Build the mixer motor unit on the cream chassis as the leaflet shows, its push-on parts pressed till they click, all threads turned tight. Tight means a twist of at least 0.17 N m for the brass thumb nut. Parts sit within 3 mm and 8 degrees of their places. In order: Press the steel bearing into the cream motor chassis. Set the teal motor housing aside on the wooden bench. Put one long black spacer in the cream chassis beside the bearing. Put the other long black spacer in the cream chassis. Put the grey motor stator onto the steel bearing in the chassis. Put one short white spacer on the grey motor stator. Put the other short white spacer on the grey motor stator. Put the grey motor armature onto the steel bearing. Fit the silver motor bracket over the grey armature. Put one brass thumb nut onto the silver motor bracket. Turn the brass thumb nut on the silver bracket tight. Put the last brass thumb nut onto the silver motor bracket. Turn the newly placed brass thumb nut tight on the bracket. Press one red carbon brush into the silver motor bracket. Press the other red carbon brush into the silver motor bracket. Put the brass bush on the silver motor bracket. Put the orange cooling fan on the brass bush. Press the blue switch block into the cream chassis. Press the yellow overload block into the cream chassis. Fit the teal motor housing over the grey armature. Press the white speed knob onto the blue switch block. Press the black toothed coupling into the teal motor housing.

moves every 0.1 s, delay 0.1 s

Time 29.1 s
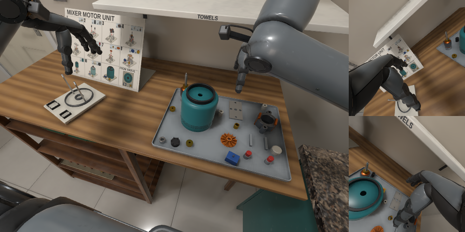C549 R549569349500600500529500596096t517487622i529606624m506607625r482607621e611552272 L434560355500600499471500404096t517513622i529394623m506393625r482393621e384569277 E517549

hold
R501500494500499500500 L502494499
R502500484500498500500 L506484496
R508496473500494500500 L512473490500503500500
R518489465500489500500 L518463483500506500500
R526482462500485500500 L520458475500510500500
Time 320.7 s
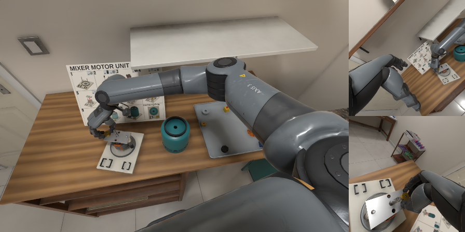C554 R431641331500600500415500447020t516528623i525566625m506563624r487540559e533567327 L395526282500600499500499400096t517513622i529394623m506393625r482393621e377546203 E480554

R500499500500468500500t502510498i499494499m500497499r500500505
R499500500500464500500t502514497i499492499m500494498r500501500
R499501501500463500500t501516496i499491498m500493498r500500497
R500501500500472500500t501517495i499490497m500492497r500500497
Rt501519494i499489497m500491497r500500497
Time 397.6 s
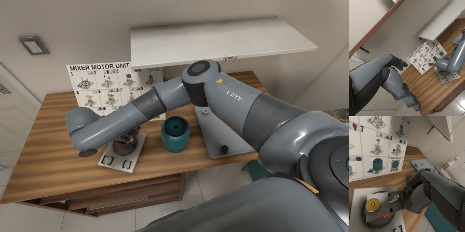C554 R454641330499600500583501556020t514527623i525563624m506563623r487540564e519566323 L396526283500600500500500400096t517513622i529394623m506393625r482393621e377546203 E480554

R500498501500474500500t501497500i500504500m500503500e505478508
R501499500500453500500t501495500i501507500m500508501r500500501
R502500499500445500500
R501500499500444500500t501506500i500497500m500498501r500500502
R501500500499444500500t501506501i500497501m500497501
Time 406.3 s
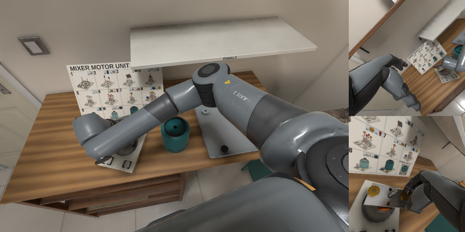C554 R454641330499600500565501576016t513529623i525563624m506560623r487540562e524570324 L396526283500600500500500400096t517513622i529394623m506393625r482393621e376546204 E480554

R498497503500510500500t501498500i500502500m500502500e490486500
R500498502500480500500t501498500i500503500m500502500e504480508
R501499501501456500500t501495500i501506500m500507500r500500501
R501499500501446500500t502494500i501506500m500509500r500500502
R501500499500444500500t503501500i500498500m500500501r500500503
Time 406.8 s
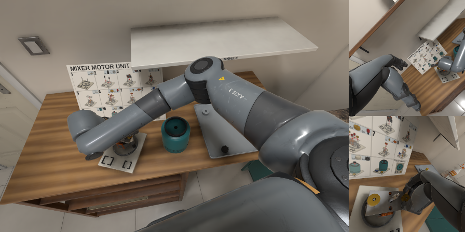C554 R453641330499600500563500578025t514525623i525567624m506565623r487540564e522563324 L396527283500600499500499400096t517513622i529394623m506393625r482393621e377546203 E480554

R501500500499444500500t502501500i500497500m500498501
R500500500500444500500t501501501m500497501e538474512
R500501500500444500500i500497500m500496500
R501501499500447500500e536480505
R501500500500467501500i500497501m500497500
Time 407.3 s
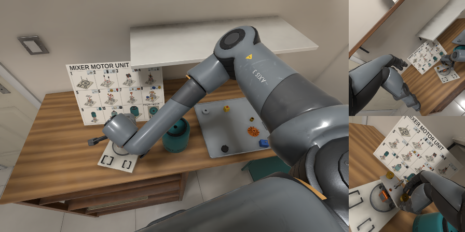C554 R453640330500600501465500594027t516523624i525567624m506566625r487540567e540550331 L396526283500600500500500400096t517513622i529394623m506393625r482393621e377545203 E480554

R500500500499492501500t501506499i500499500m500499500
R499501500499522500500t500504499i500499500e486509499
R498500501500544500500t500504499i500498499m500499499
R498500500500555500500t501508498i500495499m500496499r500500498e464523493
R499499501500558500500t502515496i499493498m500493497r500500497
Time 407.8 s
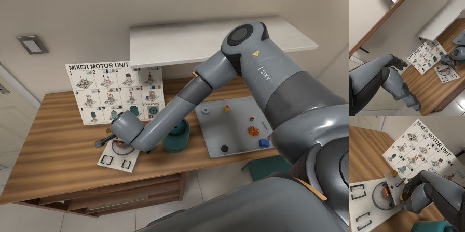C554 R453640330500600500467500594021t516526623i525564624m506563624r487540567e540551331 L396525283500600499500499400096t517513622i529394623m506393625r482393621e376545203 E480554

R500499501501558500500t502517496i499493498m500493498e465525487
R500500501501557500500t502512498i500495499m500496499
R500499502501557500500t501503500i500499500m500499500r500500501
R501499501500554499500t501498500i500501500m500501500r500500502e472519483
R500500501500535499500t501498500i500502500m500502500
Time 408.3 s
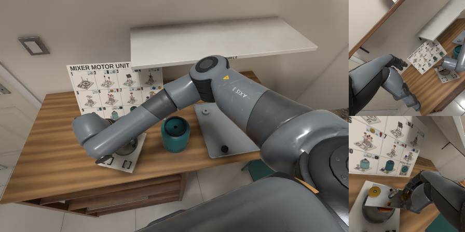C554 R453641330499600500565501576017t515527623i525562624m506561624r487540564e523566324 L396526283500600500500500400096t517513622i529394623m506393625r482393621e376546203 E480554

Rt501498500i500503500m500503500e491499496
Rt500497500i500503500m500502500
Rt500494500i501508500m500507500
Rt500496500m500508500
R500499500500492500500t501498500i501506500r500500501
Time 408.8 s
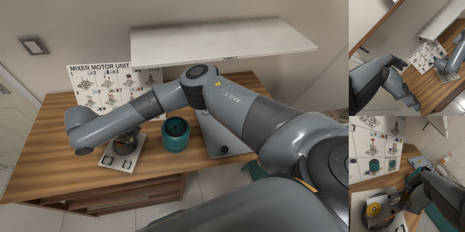C554 R453641330500600500585500553026t516523623i525566624m506566624r487540566e518567321 L396527283500600499500499400096t517513622i529394623m506393625r482393621e377546203 E480554

R500499500500471500500
R500498500500452500500e521479515
R501499500500444500500m500501500
R502499500500444500500t500505500i500497500m500496500e530473515
R502500499500444500500i499491500
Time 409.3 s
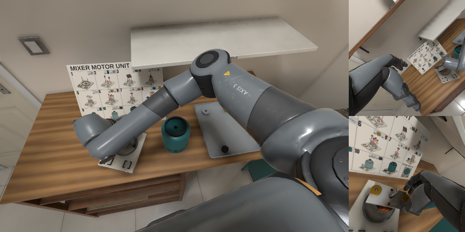C554 R453641330500600500540500592035t517521623i526572624m506572624r487540567e526560327 L396527283500600500500500400096t517513622i529394623m506393625r482393621e377546203 E480554

R500500499499444500500i499494500e535473510
R500502500499444500500t500499500m500496500
R500502500500452501500i500498500m500496500e531481506
R501502500500474501500m500496500
R500499501499501501500t500504500i500499500m500500499
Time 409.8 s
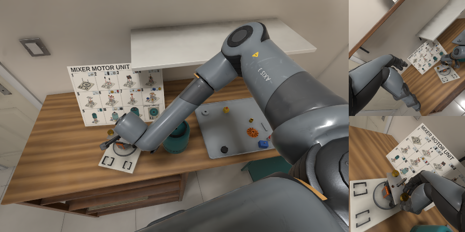C554 R454642330500600501445499583025t517524623i525565624m506566624r487540567e543548332 L396528283500600500500500400096t517513622i529394623m506393625r482393621e376547203 E480554

R499499501499529501500t501513498i500496499m500497499r500500498
R499500500500549500500t502522494i499491497m500493497r500500497e468521495
R498500500500556500500t503523493i499490497m500491497
R498500501501558500500i499489497m500492497r500500497e462525489
R498499502501558500500t505521494m500495499r500500497
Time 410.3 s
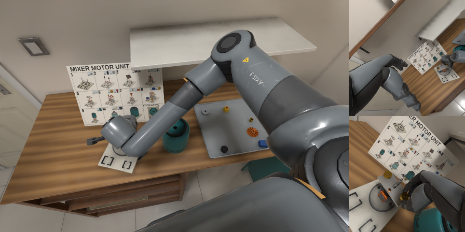C554 R454642330499600500494500600015t514529623i525563624m506560622r487540564e534555330 L396527283500600500500500400096t517513622i529394623m506393625r482393621e376547203 E480554

R498499503500557500500t503513497i499493498m500498499r500500499e468526485
R498499503500557500500t501502500i500499500m500500499r500500501
R499499503501549499500t501499500i500501500m500501500r500500502e474513485
R499498503501528499500t502499500i500502500m500502500e483498492
R499498503500501500500t502499500i500503500m500502500
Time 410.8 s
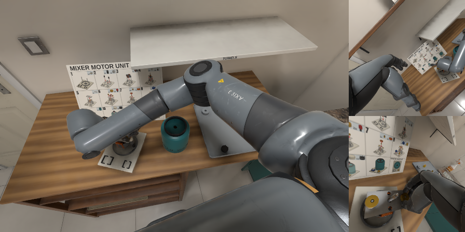C554 R454641330499600500580501560018t512527623i525563624m506560622r487540563e519566323 L396526283500600500500500400096t517513622i529394623m506393625r482393621e376546203 E480554

R500499502500472500500t501499500i500504500m500502500e510484509
R501499501500453500500t501495499i501507500m500507500r500500501
R501499500500445500500t502494500m500510501r500500502
R501500499500444500500t503501500i500497500m500500502r500500503
R501500499500444500500t502500501i499493501
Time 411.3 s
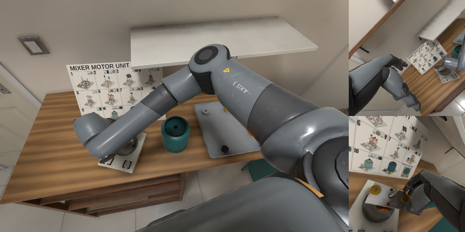C554 R453640330500600500541500591030t515522623i526570624m506568623r487540564e525557327 L396526283500600500500500400096t517513622i529394623m506393625r482393621e377546203 E480554

R500501499500443500500t501503500i500495500m500495501e536475510
R500502500499443501500t501513498i500497499m500498499r500500499
R501501500499452501500t500504500i500496500m500497500r500501500
R502501500500474501500t500500501i500500501m500499500r500500501
Rt500506499i500496499m500496499r500500499
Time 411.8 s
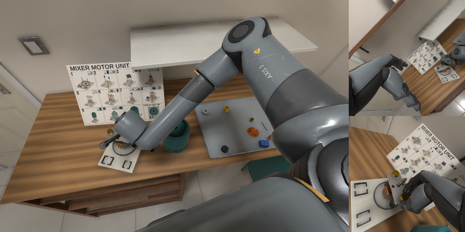C554 R454641329500600500444500583020t517528623i525564624m506565624r487540566e543547332 L396527283500600500500500400096t517513622i529394623m506393625r482393621e377546203 E480554

Rt501516495i499491497m500493497r500500497
hold
Rt501510497i500494498m500498499r500500497
R500499501500502500500t502512497i499493498m500497499r500500497e497497500
R499500501500519500500e485504499
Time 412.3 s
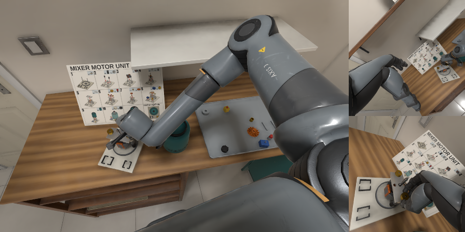C554 R454641330499600500439499579017t516529623i525564624m506561623r487541563e545547332 L396527283500600500500500400096t517513622i529394623m506393625r482393621e377546203 E480554

R499500501500541500500t502515496i499490497m500494498r500500497
R499500500500553500500t503518495i499489497m500494498r500500497e465521494
R499500501500557500500t503521494i499489497m500493498
R499499501500557499500t504522493i499489497r500501497e465526488
R500499501500557499500t504519494i499491497
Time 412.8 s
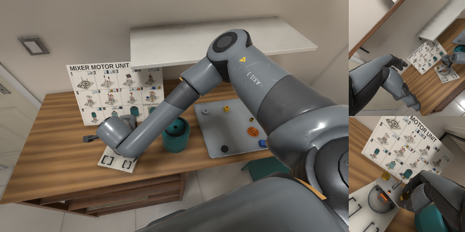C554 R454641330499600500505500600016t515528623i525562624m506559623r487541559e532554330 L396526283500600500500500400096t517513622i529394623m506393625r482393621e377546203 E480554

R500500501500557500500t502508498i500496499m500497499r500501500e469526484
R500500501500556500500t500499500i500501500m500500499r500499502e472519484
R500499501500539499500m500501500e479506489
R499498501500515499500t501499500i500502500m500502500
R499498501501485500500t501498500i500503500m500502500e504485505
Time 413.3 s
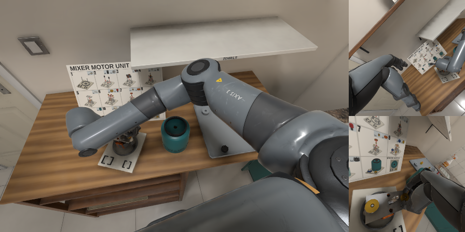C554 R454641330499600500584501555019t514526623i525563625m506561623r487541559e518565322 L396526283500600500500500400096t517513622i529394623m506393625r482393621e377546203 E480554

R500499500500459500500t501496500i501505500m500505500
R502499500500446500500t501494500i501508500m500510500r500500503
R501500499500444500500t501503500i500499500m500502501r500500507
R501500499500444500500t501507500i500495500m500497501r500500507
R500500499500444500500t501507500i500495500m500496500
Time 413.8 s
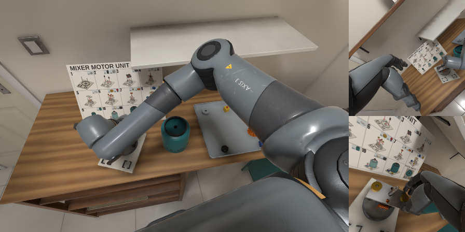C554 R453640330500600500530500595031t516522623i526569625m506569624r487540562e526555328 L396526283500600500500500400096t517513622i529394623m506393625r482393621e376546203 E480554

R500501500499444500500t501501500i500496500m500495500e537478509
R501502500499445500500t501505499i500499499m500499499e536478506
R502501500500462501500t501513496i500495498m500495498r500500497
R502501500500486501500t502522493i499491497m500492496
R500501501499516501500t501521493i499489496e492505499
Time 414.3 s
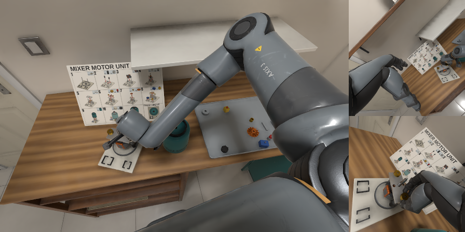C554 R454641329500600501441499581018t517529623i525565624m506563624r487540566e543545332 L396527283500600500500500400096t517513622i529394623m506393625r482393621e376547203 E480554

R499500502499542500500t501519494i499487496m500492497r500500497
R499500502500554500500i499487496r500500497e465522494
R499500502501557500500t503520494m500494498
R500500502500558500500r500500497e464527488
R500500502500558500500t504518495i499491498m500495498
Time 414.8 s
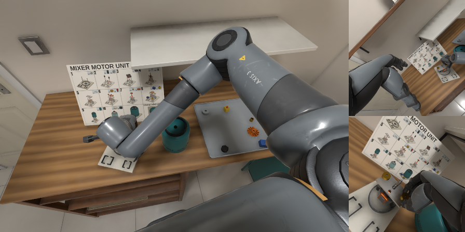C554 R454641330499600500504500600016t515530623i525563624m506561623r487540561e532553330 L396526283500600500500500400096t517513622i529394623m506393625r482393621e377546203 E480554

R500500502500557500500t502508498i500496499m500498499r500500499e469527484
R500500502500556499500t501500500i500501500m500501500r500500502
R501499501500539499500t501499500i500502500m500501500
R501498501t501499500i500502500m500502500
R501499501501485500500t501499500i500502500m500502500e505491505
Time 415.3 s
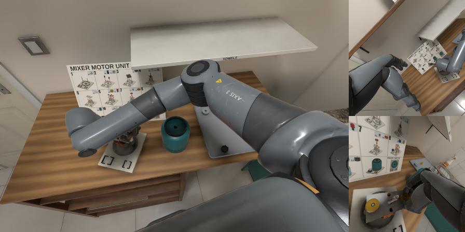C554 R454641330499600500583501555019t514527623i525564624m506562623r487540561e519566322 L396527283500600500500500400096t517513622i529394623m506393625r482393621e377546203 E480554

R500499501500460500500t501497500i500505500m500505500
R501499500500447500500t502494500i501506500m500509500r500500502
R501500499500444500500t502500500i500499500m500501501r500500505e528473515
R501501499500443500500t502501500m500497501
R501500500500444500500t501501500i500497500m500497501e534473511
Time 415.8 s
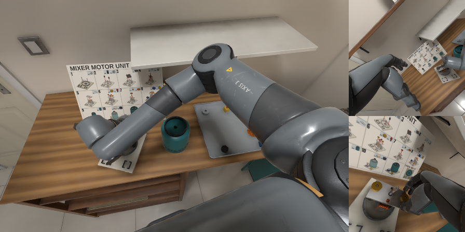C554 R453641330500600500531500595030t516522623i526569624m506570624r487540563e527557328 L396526283500600500500500400096t517513622i529394623m506393625r482393621e376546203 E480554

R501501500499444500500i500496500m500496500
R500502500499445500500m500496500e536478507
R501502499500462501500i500496500
R501500499500486501500t500505499i500500499m500499499
R500500500499516501500t501513497i500496498m500497498r500500498e492505500
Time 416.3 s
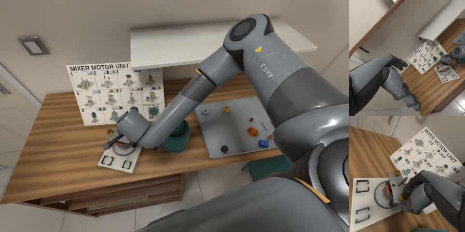C554 R454641329500600501441499581023t517524623i525565625m506562624r487540566e543545332 L396527283500600499500499400096t517513622i529394623m506393625r482393621e376546203 E480554

R499500500499541501500t502521495i499491497m500493497r500500497
R499499500500554500500t502520494i499490497m500492497e465521494
R498499501500557500500t503520494i499489497m500493497r500500497
R498499502501557500500i499488497m500493497r500500497e463526488
R499499502501558500500t505520494
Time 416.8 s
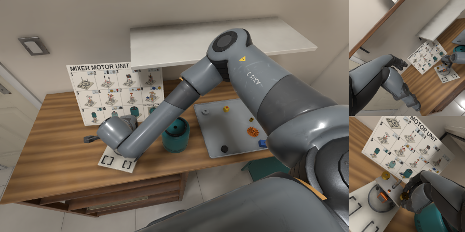C554 R454641330499600499504501600015t515530622i525564624m506559623r487540563e532554330 L396527283500600500500500400096t517513622i529394623m506393625r482393621e376546203 E480554

R499499502500558499500r500500497e470526484
R499499502500556499500i499490497
R499499502501539499500
R500499503501517500500r500501498
R500499503
